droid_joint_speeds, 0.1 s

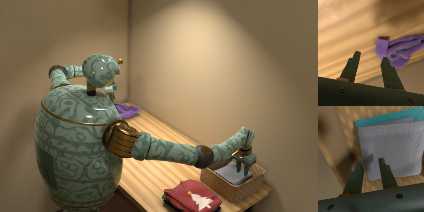R joints 76 33 -57 45 92 -97 32, 658 -384 100, 18 0 -98, -6 100 -1, 30. L joints 102 76 -101 87 110 -81 -4, 513 519 170, 27 3 -96, 60 78 19, 40. Torso joints 319. Base. Camera -548 -1109 1041, 60 68 -42, 76 -64 6

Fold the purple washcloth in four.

[0.04, 0.06, 0.01, 0.09, 0.06, -0.11, 0.08, 0.73, -0.15, 0.06, 0.05, 0.02, -0.18, 0.27, -0.76, 0.63, 0.000, 0.000, 0.000, 0.00]
